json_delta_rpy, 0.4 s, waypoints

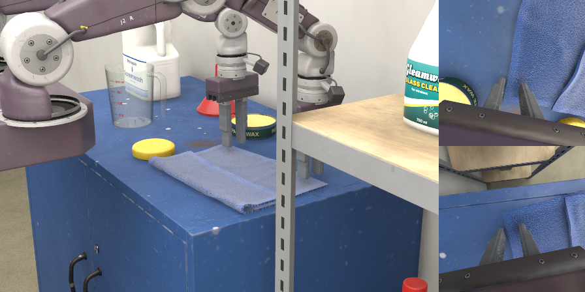R 560 -270 906, -1 0 -100, -99 -11 1, 28. L 534 -29 907, 0 -3 -100, -99 -11 0, 28. Camera -282 -1331 1425, 48 81 -33, 86 -52 -2

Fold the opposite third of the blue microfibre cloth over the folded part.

{"right": {"position": {"x": -2.7, "y": 0.2, "z": -15.3}, "rotation": {"roll": 0.0, "pitch": -0.2, "yaw": 0.0}, "grip": 0.16}, "left": {"position": {"x": -2.1, "y": -0.3, "z": -14.5}, "rotation": {"roll": 0.0, "pitch": -0.2, "yaw": 0.0}, "grip": 0.09}}
